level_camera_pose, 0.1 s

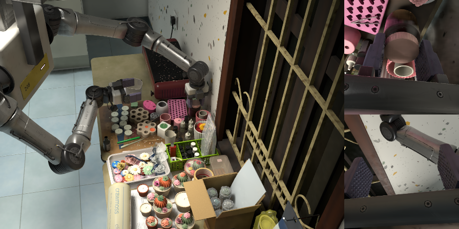R -130 1077 1360, 94 0 35, -35 0 94, 94. L 139 1190 1414, 0 100 0, 96 0 29, 44. Base. Camera 1279, 2 67 74, 100 -3 0
R467769590594500535465500594094 L535798604500600500596500529044 B500500500

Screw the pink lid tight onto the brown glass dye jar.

R468769590594500535465500594094 L535801604500600500596500529038
